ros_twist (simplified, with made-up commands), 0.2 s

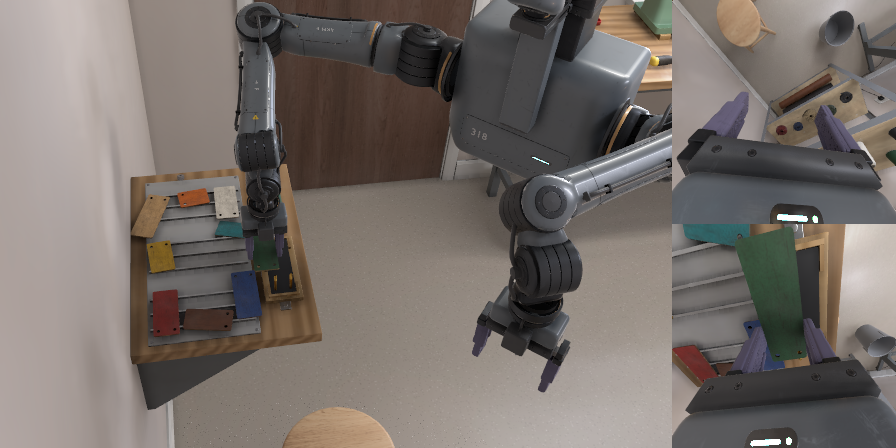R 380 -399 76, 0 -1 -100, -70 71 -1, 53. L 584 220 412, 0 0 -100, 0 100 0, 94. Base. Camera 1282 328 1331, -60 -37 -71, -56 83 5

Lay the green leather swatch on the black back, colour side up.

right_twist: {linear: {x: -0.045, y: 0.116, z: 0.006}, angular: {x: -0.01, y: -0.01, z: 0.00}}
right_gripper: {position: 0.049}
left_twist: {linear: {x: 0.000, y: 0.000, z: 0.000}, angular: {x: 0.00, y: 0.00, z: 0.00}}
left_gripper: {position: 0.094}
cmd_vel: {linear: {x: 0.000, y: 0.000}, angular: {z: 0.00}}
